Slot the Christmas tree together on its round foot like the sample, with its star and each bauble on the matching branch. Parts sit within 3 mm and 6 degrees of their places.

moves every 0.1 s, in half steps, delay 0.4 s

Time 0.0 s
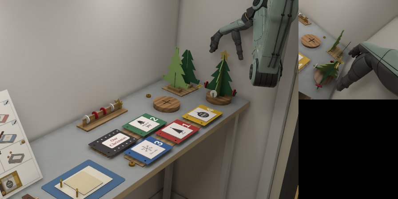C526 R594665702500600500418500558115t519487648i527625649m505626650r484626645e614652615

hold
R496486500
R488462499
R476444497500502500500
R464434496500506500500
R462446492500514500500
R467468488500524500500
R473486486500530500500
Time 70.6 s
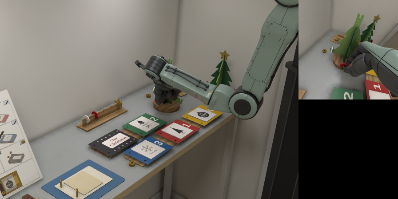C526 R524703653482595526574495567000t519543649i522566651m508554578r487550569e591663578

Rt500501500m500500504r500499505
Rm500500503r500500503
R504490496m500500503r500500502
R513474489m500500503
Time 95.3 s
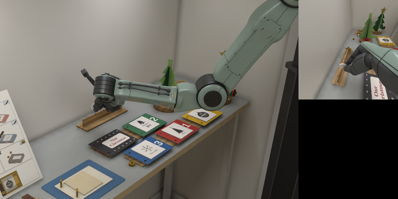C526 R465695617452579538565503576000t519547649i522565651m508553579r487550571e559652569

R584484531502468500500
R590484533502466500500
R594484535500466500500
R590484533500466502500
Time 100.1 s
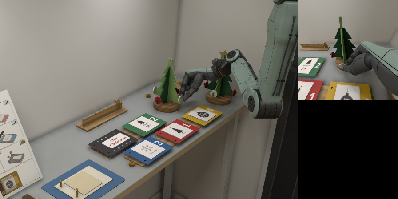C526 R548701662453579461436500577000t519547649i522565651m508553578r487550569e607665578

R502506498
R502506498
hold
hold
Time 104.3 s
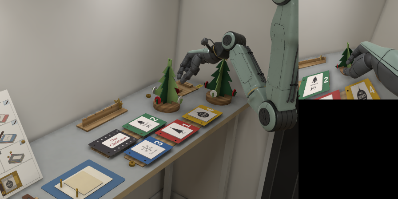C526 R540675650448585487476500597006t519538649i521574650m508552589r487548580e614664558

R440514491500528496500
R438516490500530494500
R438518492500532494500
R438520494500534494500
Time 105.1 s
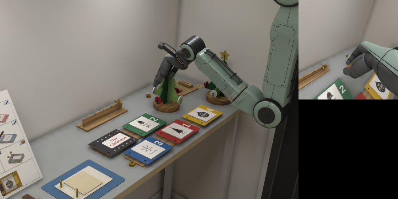C526 R515680646454588509517499598006t519538649i521574650m508552589r487548580e606665571

R452526499496534494500
R452528499496534494500
R452532499496534494500
R456540497496530494500
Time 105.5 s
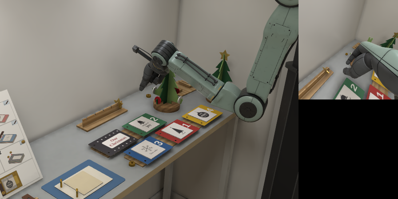C526 R503685646463591519544499590006t519538649i521574650m508552589r487548580e588663577

R464546500494526496500
R476546499496518498500
R486542499498510500500
R494528500498504500500
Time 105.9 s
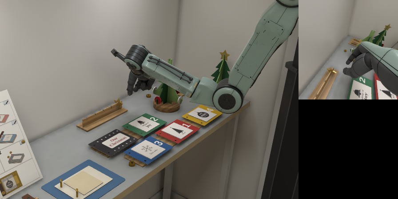C526 R494690646472593525563499577006t519538649i521574650m508552589r487548580e574658580

hold
hold
hold
hold
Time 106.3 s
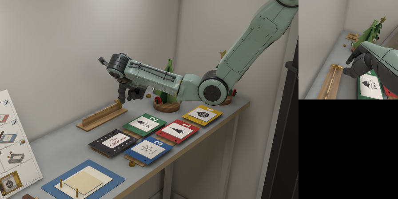C526 R488701646478594527574499567006t519538649i521574650m508552589r487548580e563653582

R491510512
R481520521
R481520523500498500500
R485518517
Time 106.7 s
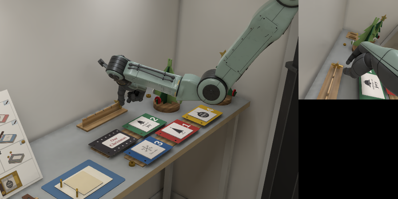C526 R488702646478594526574499567006t519538649i521574650m508552589r487548580e563653583

R494510508
hold
hold
hold
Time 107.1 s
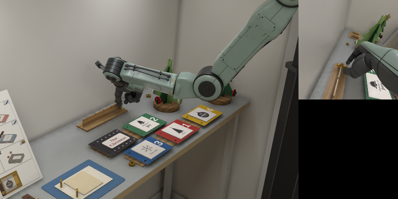C526 R484706650478594526574499568006t519538649i521574650m508552589r487548580e559651585

hold
R498500502t500502500i500499500
R498500502t500505500i501495500
Rt500505500
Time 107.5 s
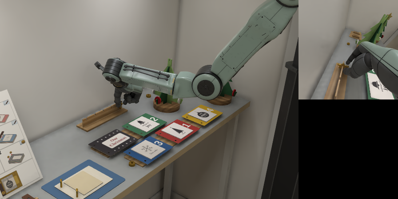C526 R484706650478594526574499568006t519538649i521574650m508552589r487548580e559651585

Rt500505500i501495500
Rt500505500i500495500
Rt500505500
Rt500505500i500495500
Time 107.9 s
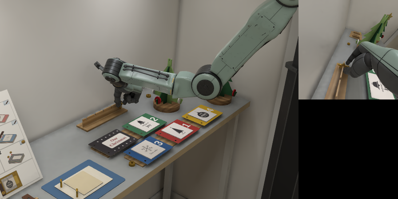C526 R484707651478594526574499568001t519541649i521571650m508552589r487548580e558651585

R500498500t500502499i500498499
R500484500t501505498i501494498m500500498r500500498
R502468502t501508497i501492497m500500496r500500496
R508446504500494500500
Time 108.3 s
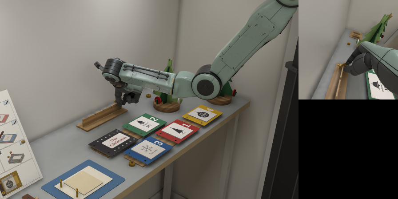C526 R484706650477594526574499568000t519546649i522567651m508552589r487548580e558651585

R516432507500486500500m500500496r500500496
R525432509500476500500m500500496r500500497
R535438514500468500500m500500496r500500497
R539444516500464500500m500500496r500500497
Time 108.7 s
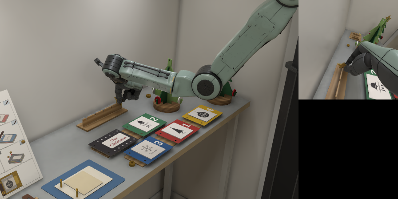C526 R484701651477594526573499568000t520547649i522565650m508552587r487549577e559651585

R539448518502464500500
R539452518502464500500m500500496r500501497
R541454518500464500500
R543456521500464500500m500501497r500501497
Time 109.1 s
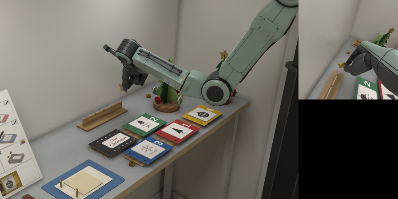C526 R490687653473594521558499581000t520547649i522565650m508552582r487549573e567655584

R543456521502464500500
R543458521500464500500m500502498r500501498
R541458520500464500500
R541460520500466500500r499502499
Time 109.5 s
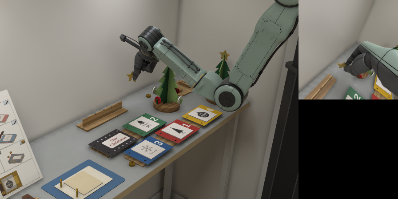C526 R500675657468594511531499595000t520547649i522565650m508552577r487550570e581660584

R541462520500466500500
R541464520500464500500
R541466520500464500500
R541468520500464500500
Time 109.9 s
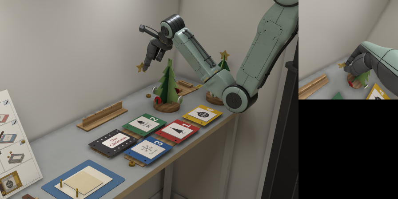C526 R509666661466594502504499600000t520547649i522565650m508554576r487551567e588662585

R539468520500464500500
R539468520500464500500
R539472518500466500500
R537476518500466500500
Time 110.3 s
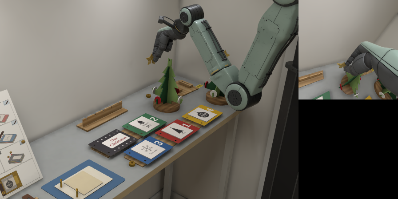C526 R517659665466594494480499598000t520547649i522565650m508555576r486552567e590662589

R537480518500466500500
R533486516500470500500
R527498514498474500500
R520512509498480500500
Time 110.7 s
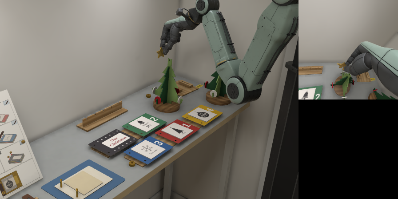C526 R526652669469594485451498587000t520547649i522565650m508555576r486552567e592659599

R514524507500488500500
R506518502
hold
R500500500500500500500
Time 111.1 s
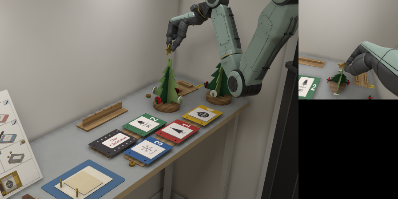C526 R532651672473594479436498577000t520547649i522565650m508555576r486552567e594658605

hold
hold
R500510500498500502500
R500518498496502504500
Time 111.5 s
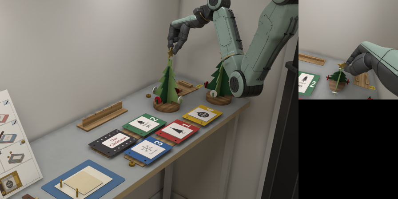C526 R534654672473594478433498574000t520547649i522565650m508555576r486552567e595658604

R502520498498502504500
R502518500
R500514500
R500512500
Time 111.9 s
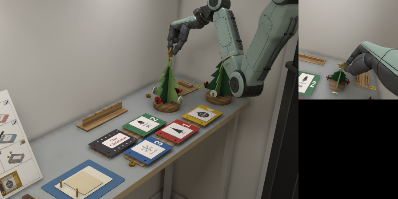C526 R534656672472593477433499574000t520547649i522565650m508555576r486552567e596658603

R500510500
R500508500
R500508500
R500508500
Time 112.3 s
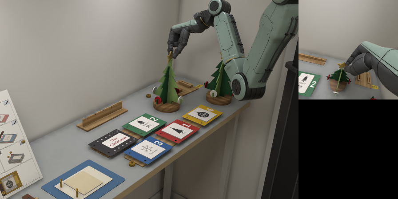C526 R534659672471593477433498575000t520547649i522565650m508555576r486552567e597659601

R500506500
R500504500
R500504500
hold
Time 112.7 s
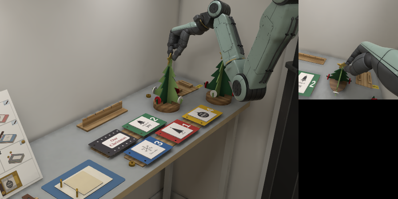C526 R534661672471593477433498575000t520547649i522565650m508555576r486552567e597660600

hold
hold
hold
hold
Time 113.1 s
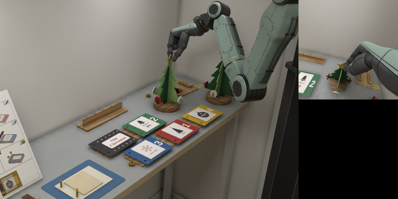C526 R534662672471593477433498575000t520547649i522565650m508555576r486552567e598660600

hold
Rt500504499i500496499
Rt501500500i500499500
Rt500499500i500501500
Rt500499500
Rt500499500i500501500
Ri500502500
Rt500495500i499505500m500500501r500500501
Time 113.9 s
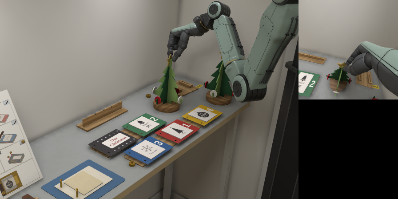C526 R534662672471593477433498575000t520546649i522566651m508554575r486552567e598660600

Rt500494500i499507500m500500502r500498505
Rm500499505r500499506
Rm500498509r500499506
Rm500499505r501499506
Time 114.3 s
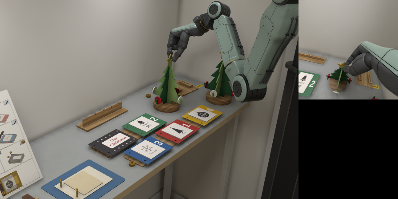C526 R534662672471593477433498575000t520544649i522567650m508554576r486552567e598660600

Rm500498506r501499505
R502494502m500499505r500498505
R507480510r500499503
R515466519
